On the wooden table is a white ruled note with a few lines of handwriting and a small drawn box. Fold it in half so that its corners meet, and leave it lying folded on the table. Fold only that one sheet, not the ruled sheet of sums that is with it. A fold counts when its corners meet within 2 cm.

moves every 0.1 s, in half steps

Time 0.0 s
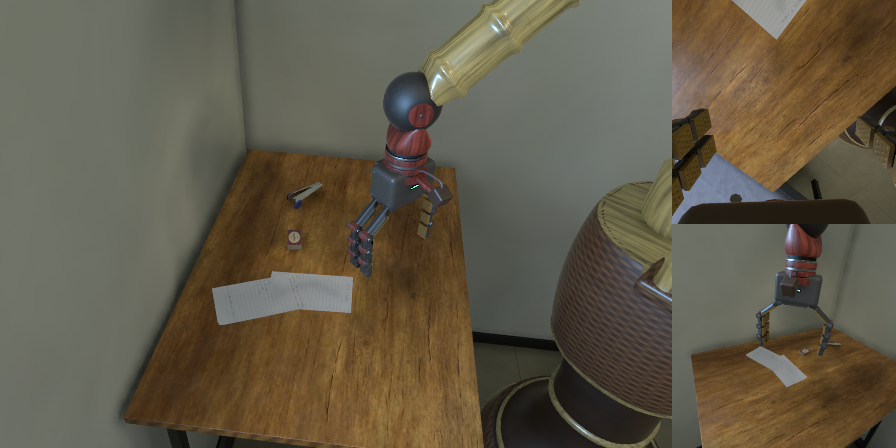C539 R525656422501600500578499562132e608524438

R502496500500500500460
R496498502500494500460
R482502506502486500460
R473504509502480500500
R465506511504476502500
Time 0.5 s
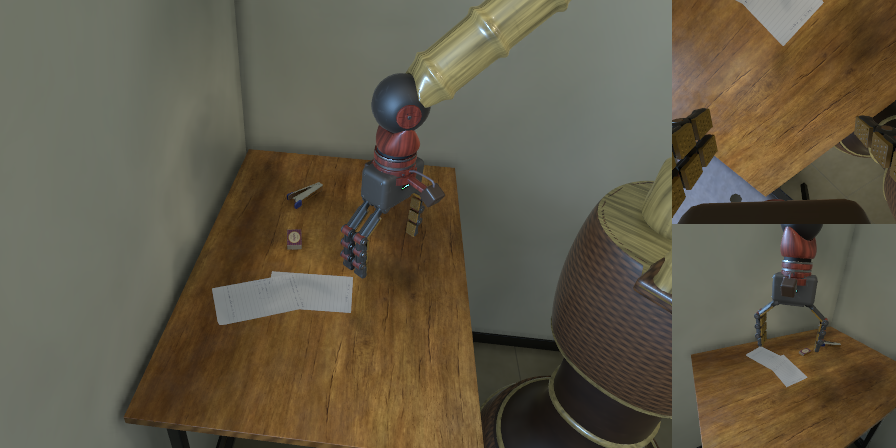C539 R520657423501600501571498570128e605526438

R461506514504474502460
R459508516504472502460
R455510516504472502460
R451512517504470502460
R447512517504468502460
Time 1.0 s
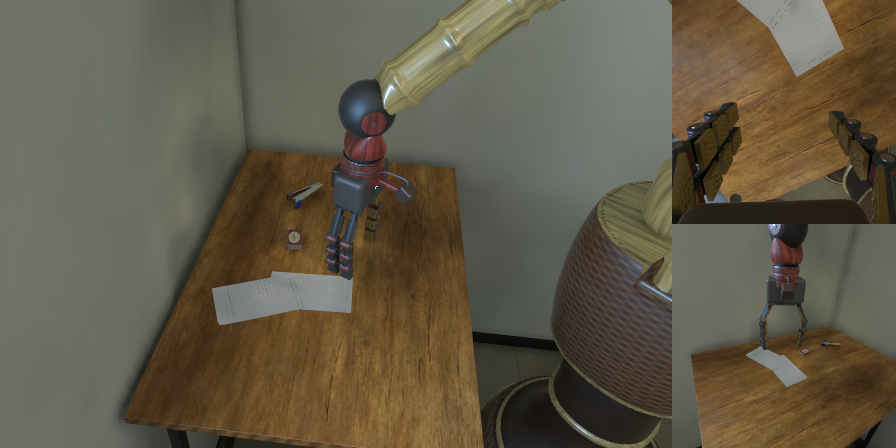C539 R507660428500600505550496586085e596532438

R445516517504466502460
R443518518504464502460
R444520520504464502460
R444520520504464502460
R444522520506464501461
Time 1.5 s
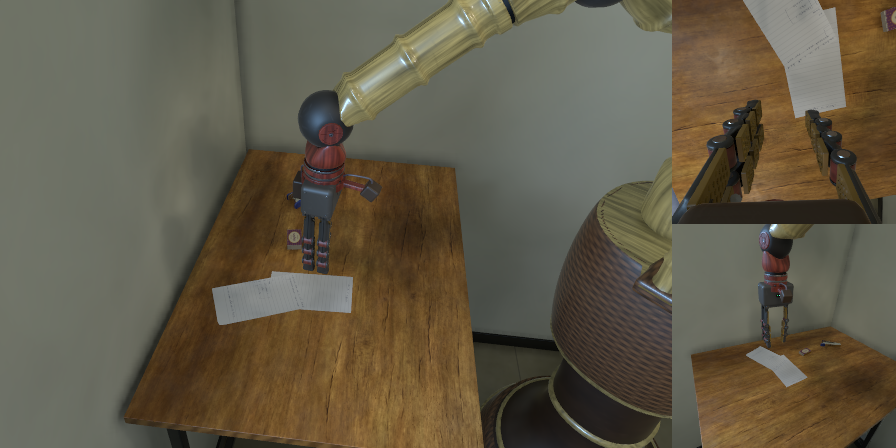C539 R492666433499600508520492598039e585542438

R443522518506462501500
R443522518504462504500
R446522519504462504500
R446522519504464502500
R444522520506464501500
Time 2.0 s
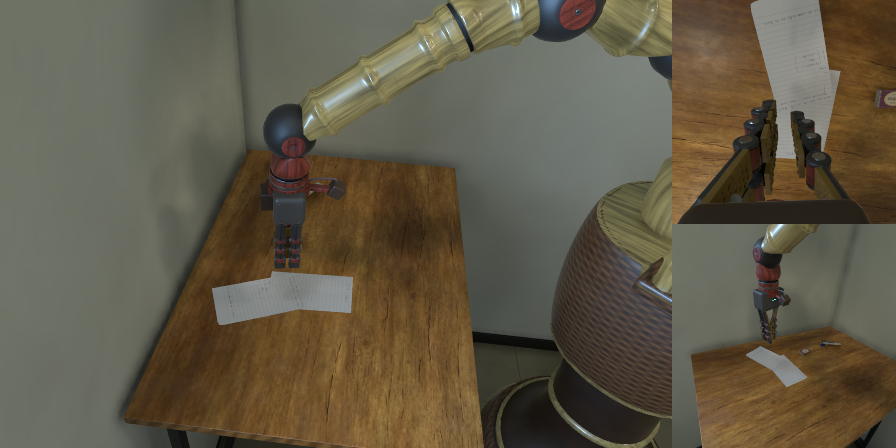C539 R476673438495599511487488598014e575554439

R444524520506464501500
R443522518504464504500
R445522517504464504500
R445522517504466502500
R447526517504466502500
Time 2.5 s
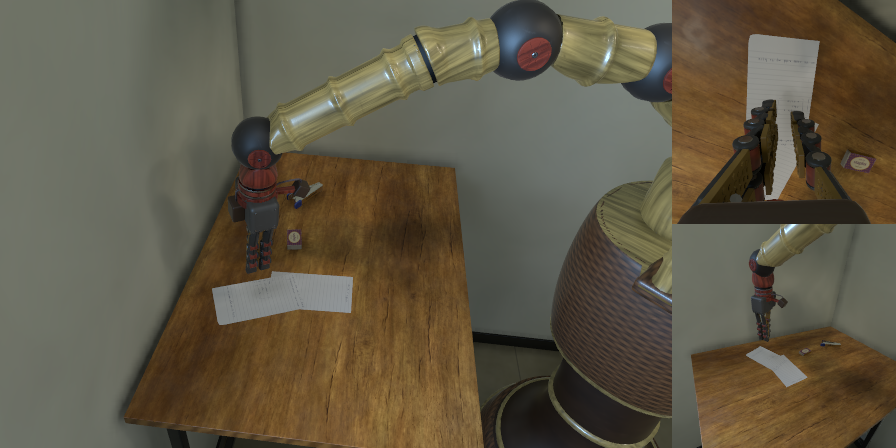C539 R461680442492599513456485589014e566569441

R449528517504468502500
R453530517504470504500
R459528514504472504500
R465526511504474502500
R471522509502474502500
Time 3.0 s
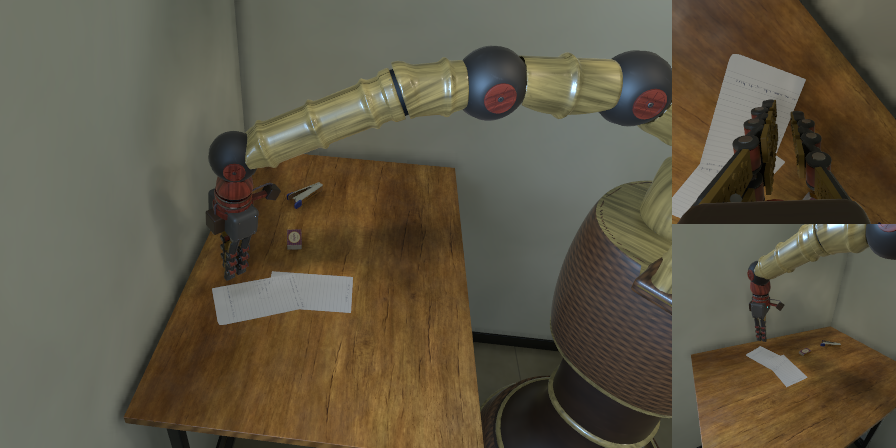C539 R449689446488598513435482574014e559586442

R477522508502476502500
R486512505502484504500
R498504502
R504494500500498502500
hold
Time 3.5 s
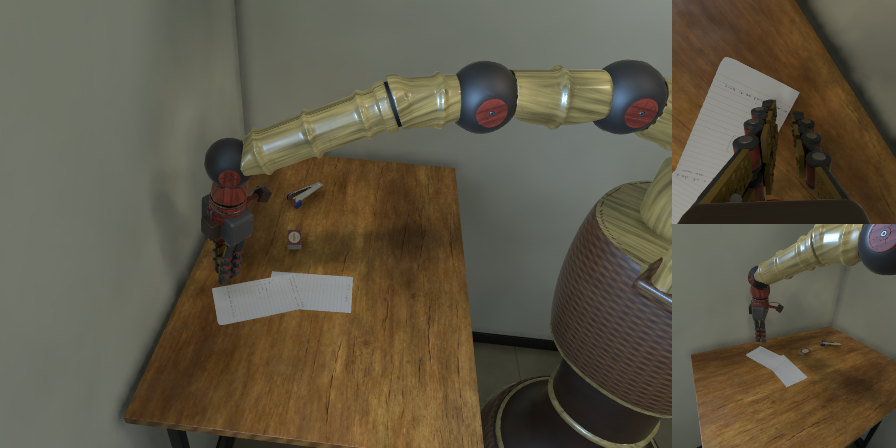C539 R446692447486598513428481567014e557592443

hold
R508510501
R513530505498500498500
R517546504496502496500
R515550505496502496500
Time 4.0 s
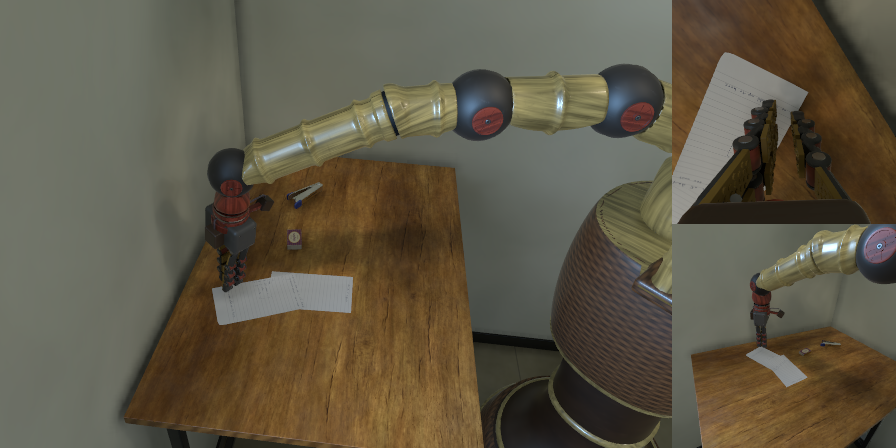C539 R447699448488599511428484568014e557596444

R508540501498500498500
R508532501
R506518499
R506506499
hold
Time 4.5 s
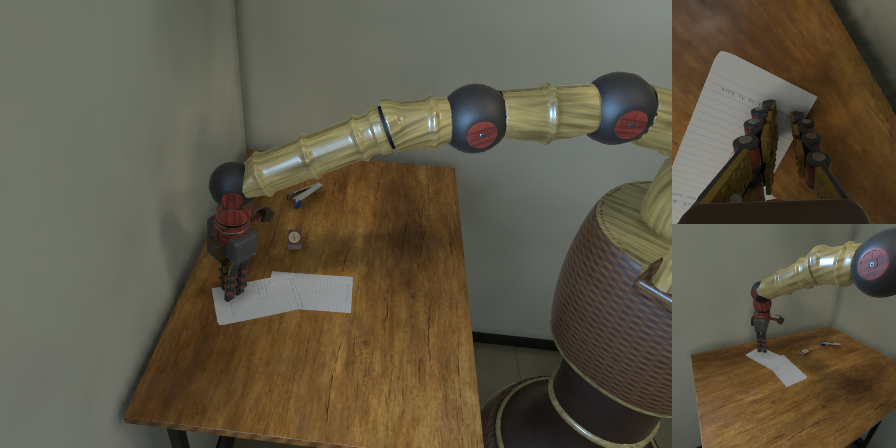C539 R448705448489599511428484568013e556602444

hold
R508504499
R508508499
hold
hold
R504506483
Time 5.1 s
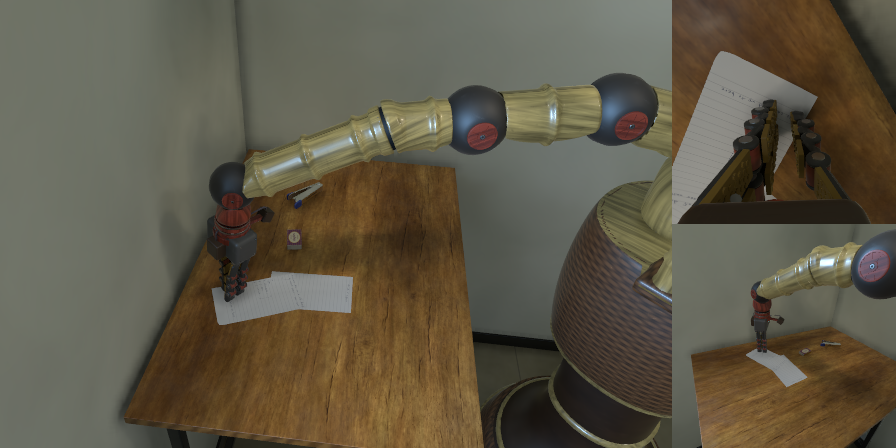C539 R448705448489599511428484568013e556603444

R502506464
R504504439
R511502429
R524500421
R539500422
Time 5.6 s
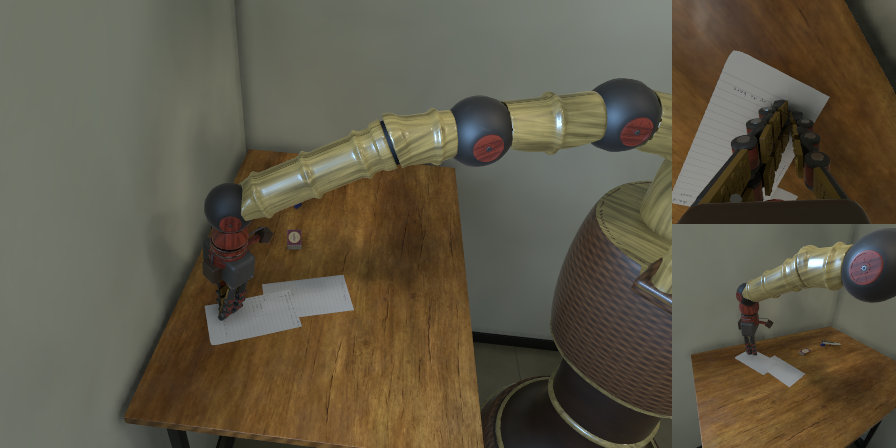C539 R449706432489599511428484568012e556604437

R553498424
R562498432
R566498439
R569498445
R568498455
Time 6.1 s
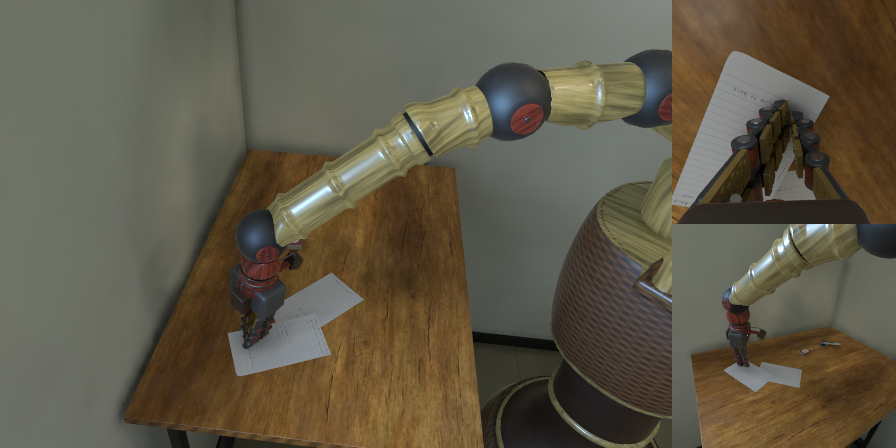C539 R464706415488599511428484567012e562586427

R565498462
R555498470
R544498476
R527496487
R512492497500500498540
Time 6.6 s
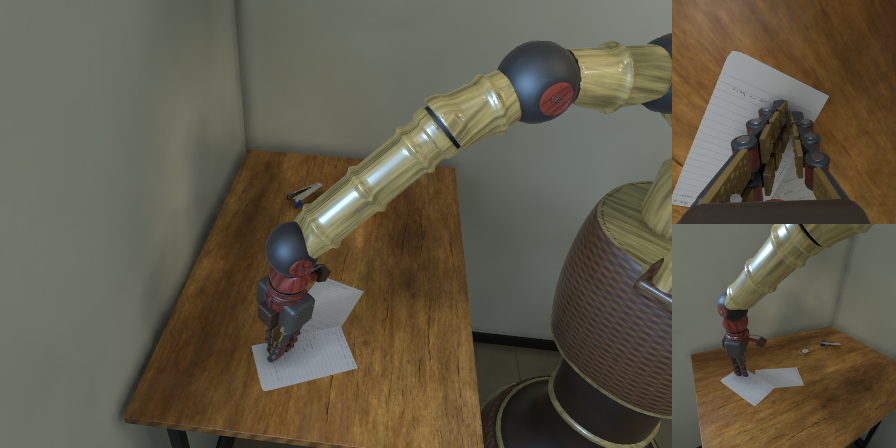C539 R475706409488599511428484567012e568577423

R502480500500500498540
R502472500498502500540
R504472496496508500540
R505480493496516498540
R503488492496520496540
